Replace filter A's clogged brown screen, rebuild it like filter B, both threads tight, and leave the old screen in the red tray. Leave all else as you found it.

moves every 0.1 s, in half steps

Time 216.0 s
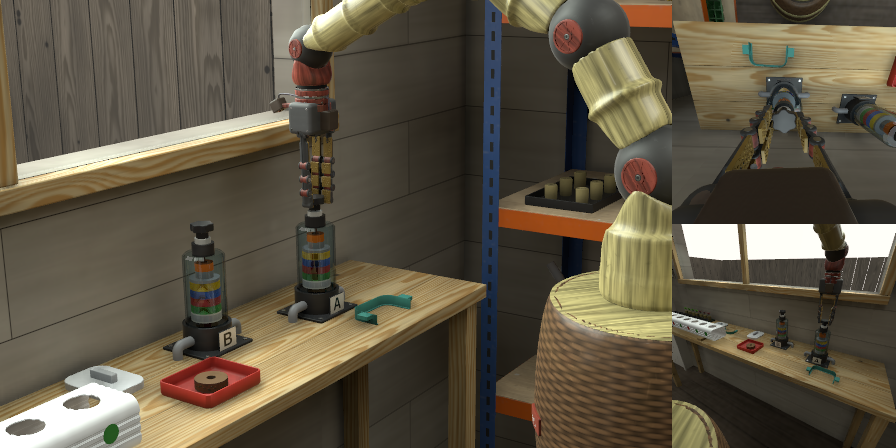C514 R487611752500600500447500415036e556502681

hold
hold
R503496498
hold
hold
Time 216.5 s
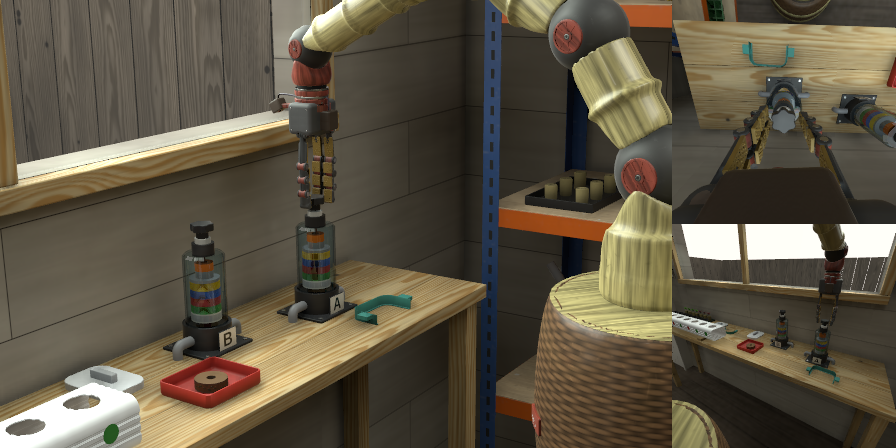C514 R487611752500600500447500415049e556502681

R502496496502498499500
R501496497502462499500
R501496497500414500500
R503496498500384500500
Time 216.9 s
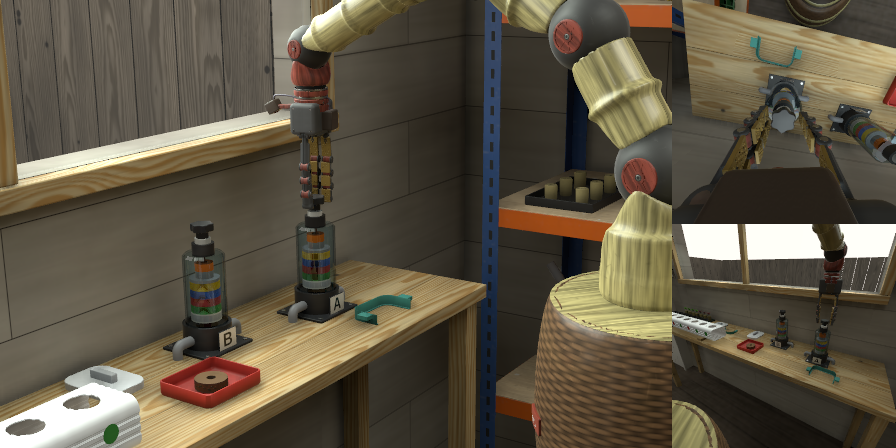C514 R487611752500600500472500404049e556502681

R504496500500376500500
R503494498500374500500
R502496496500374500500
R502496496502374499500
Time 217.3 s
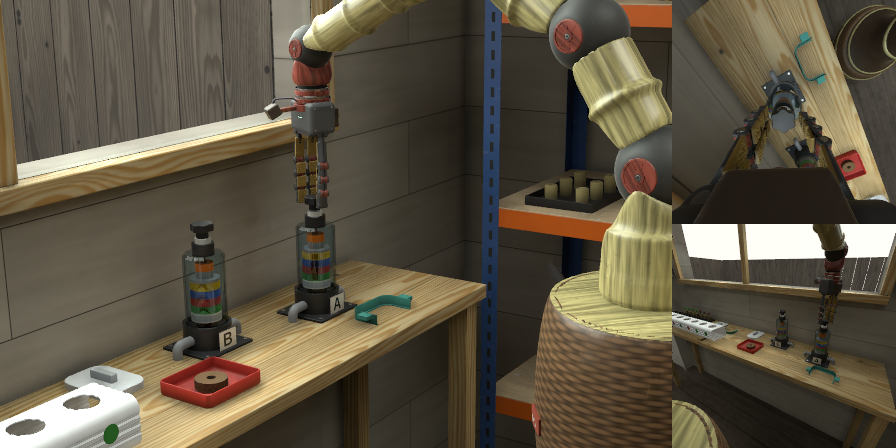C514 R487611752500600500555500416049e557502681

R503496498502374499500
R502496499502374499500
R503496498499376498500
R502496496499376498500
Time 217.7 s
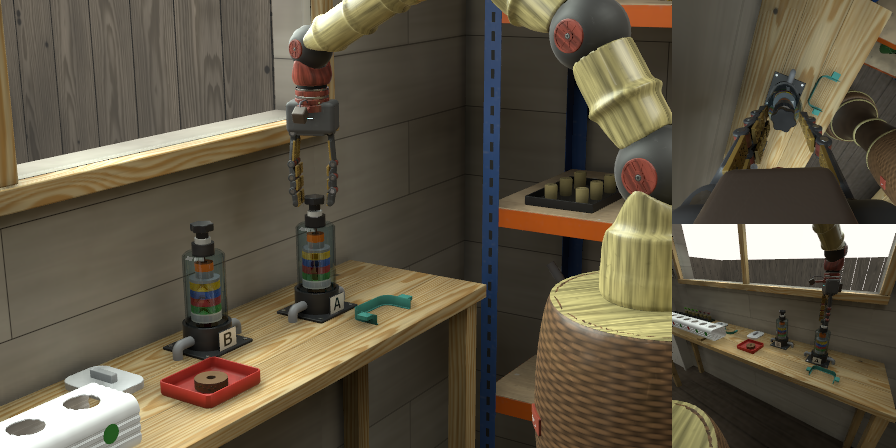C514 R487611752500600500599500488049e556502681

R502496499500374500500
R502496499502374499500
R503496498502374499500
R502496496502376499500
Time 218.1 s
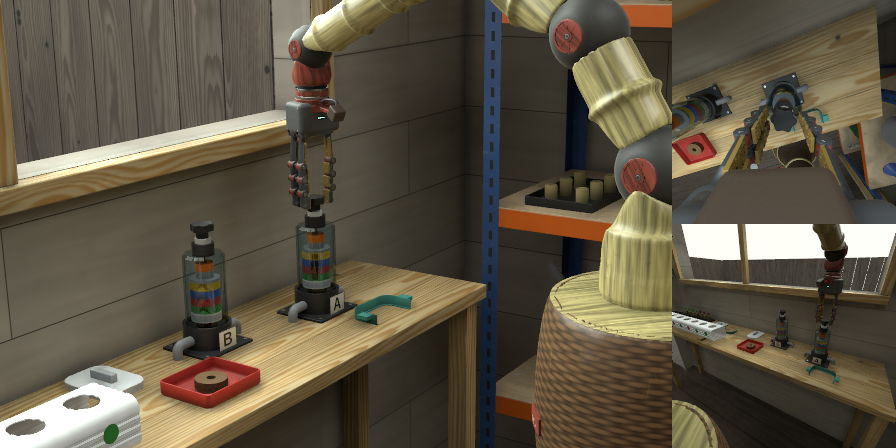C514 R487611752500600500573500569049e556502681

R502496496500376500500
R502496496499374498500
R502496499501374497500
R502496499502374499500
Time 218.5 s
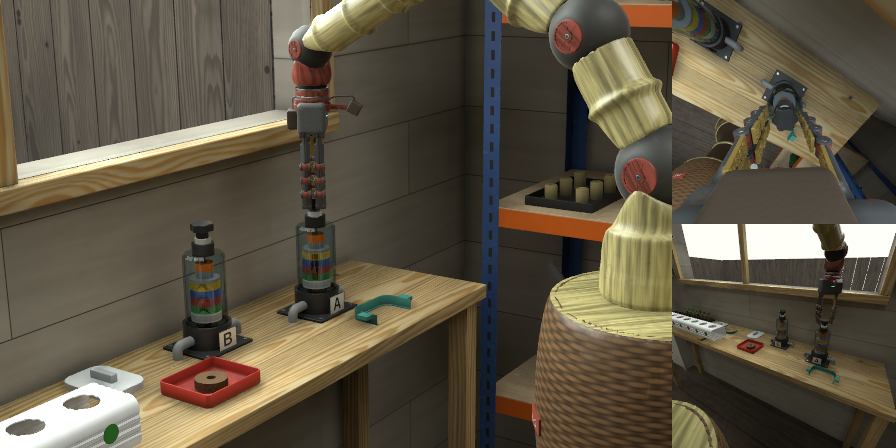C514 R487611752500600500494500600049e556502681

R502496499500374500500
R503494498500374500500
R503496498500376500500
R501496497500376500500
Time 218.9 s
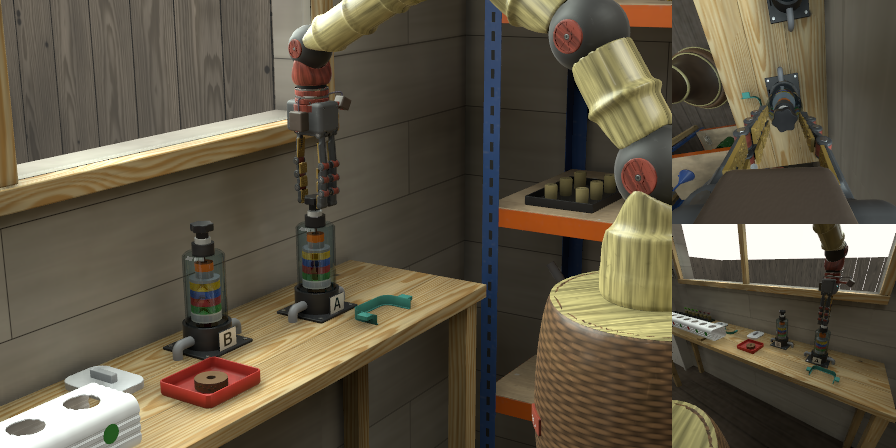C514 R487611752500600500420500560049e556502681

R502496496502378499500
R501496497502414499500
R502496496500460500500
R503496498
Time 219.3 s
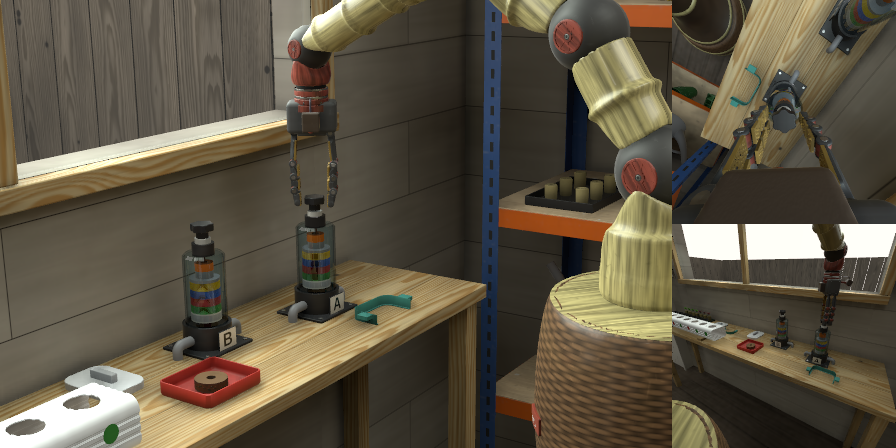C514 R487611752500600500400500504049e556502681

hold
hold
R501496497501500502478
hold
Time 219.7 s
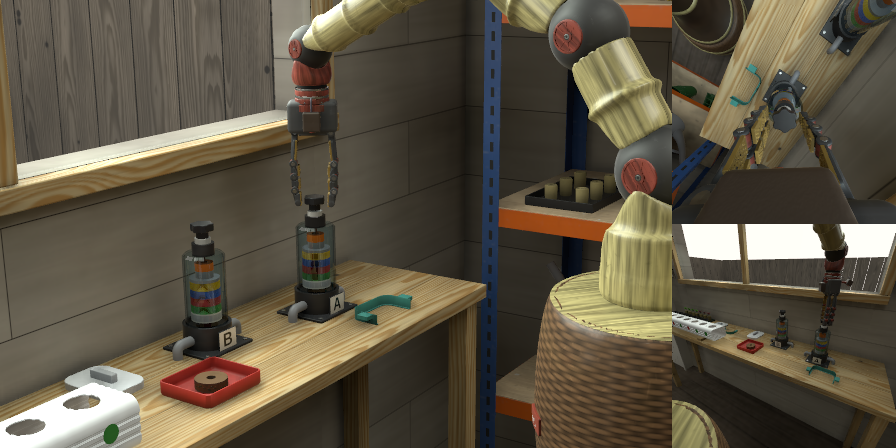C514 R487611752500600500400500503049e556502681

R502496496
hold
hold
hold
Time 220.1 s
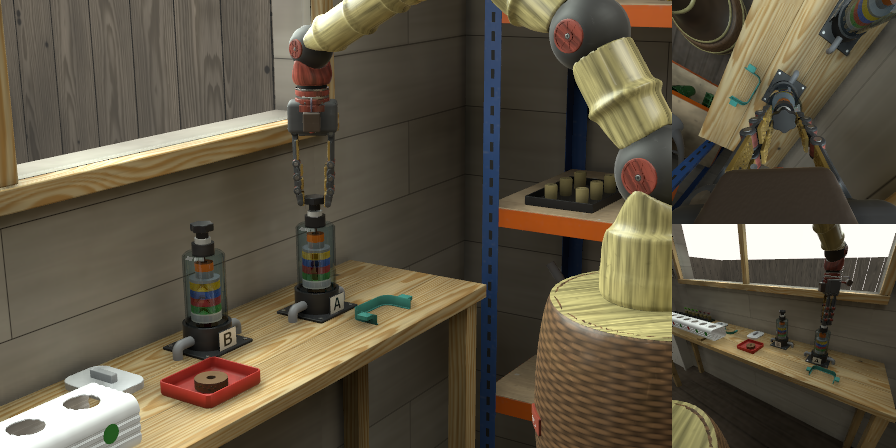C514 R487611752500600500400500503037e557502681

hold
hold
hold
hold
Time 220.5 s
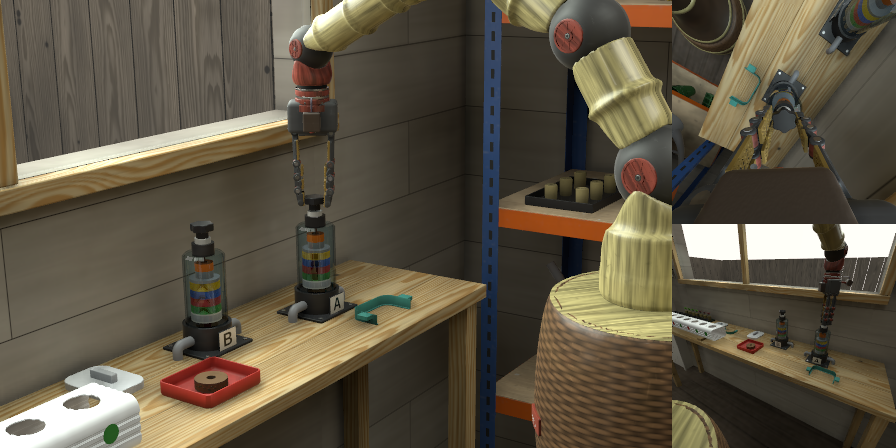C514 R487611752500600500400500503036e557502681

R503496498500518500500
R503496498500564500500
R503496498500604500500
R503496498500622500500
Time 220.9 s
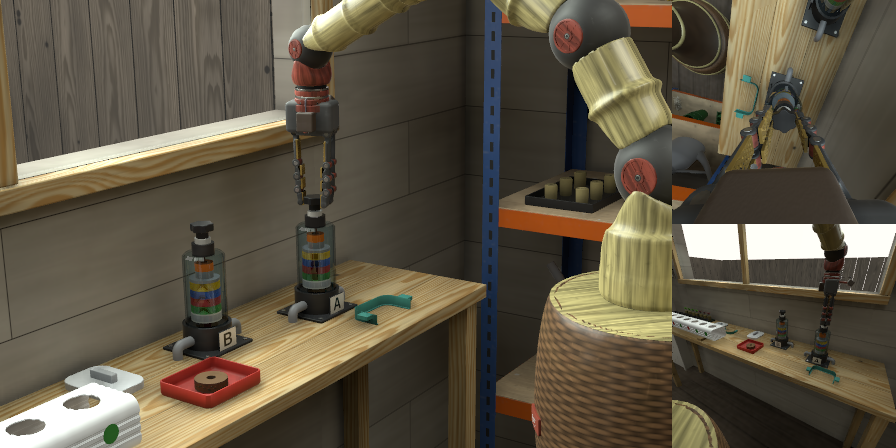C514 R487611752500600500409500540036e557502681

R503496498498624501500
R503496498499626503500
R503496498499626503500
R505496497499626503500
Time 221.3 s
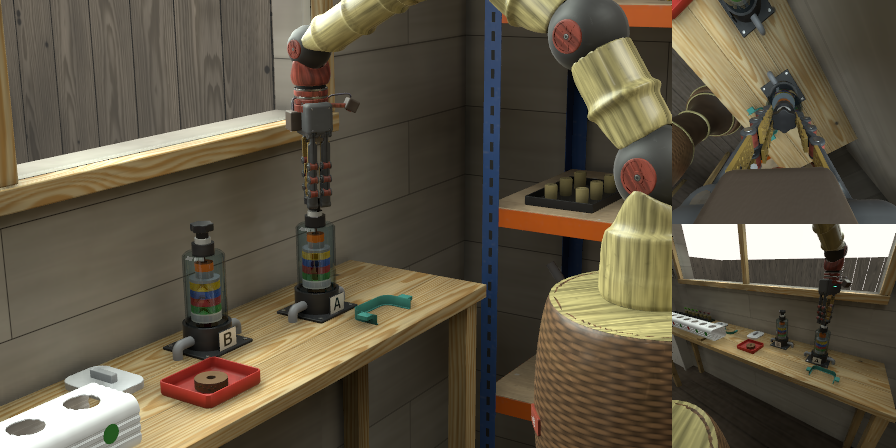C514 R487611752500600500472500596036e556502681

R505496497501626502500
R505496497501626502500
R505496497501626502500
R505496497501626502500
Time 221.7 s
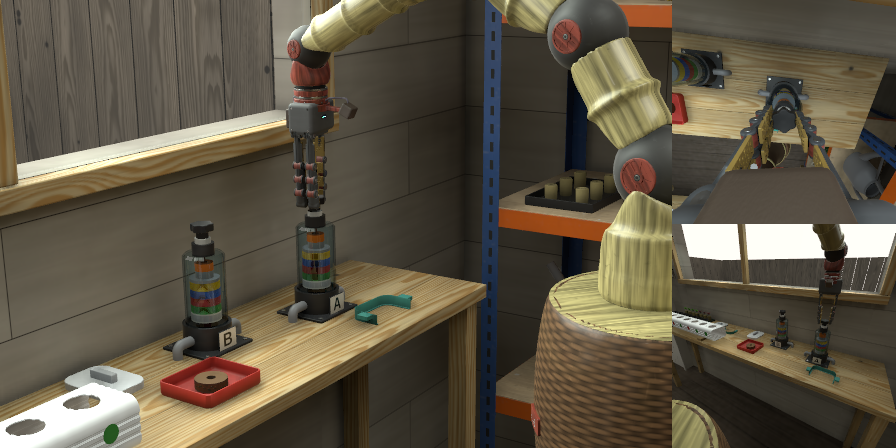C514 R487611752500600500555500583036e556502681

R504496495501626502500
R504496495501626502500
R504496495499626503500
R504496495499626503500
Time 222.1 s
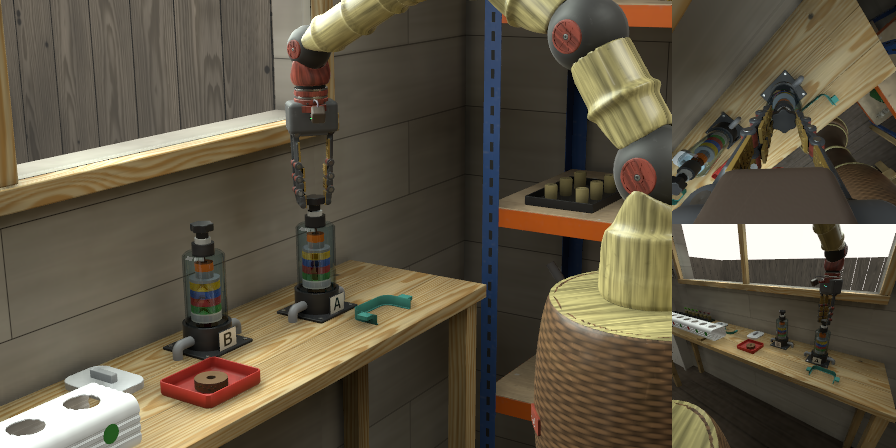C514 R487611752501600500599499511036e556502681

R504496495499624503500
R504496495501624502500
R504496495502626503500
R503496493502626503500
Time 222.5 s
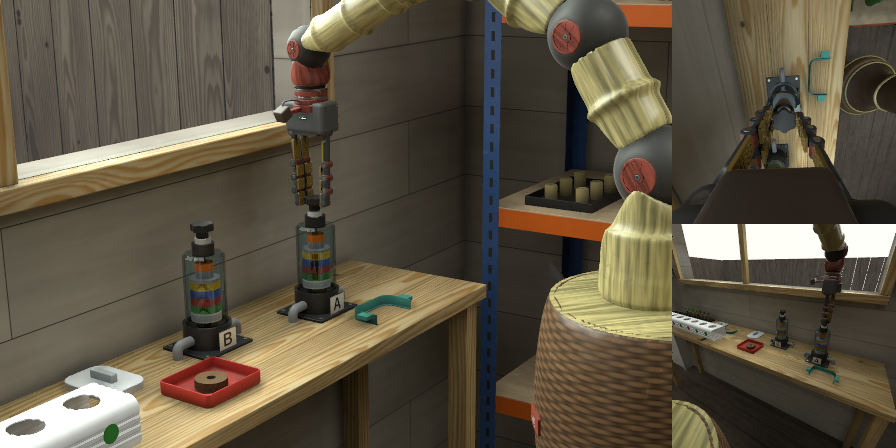C514 R487611752501600500572499431036e556503681

R501496495502626503500
R502496496501626502500
R502496496502626503500
R502496496502626503500
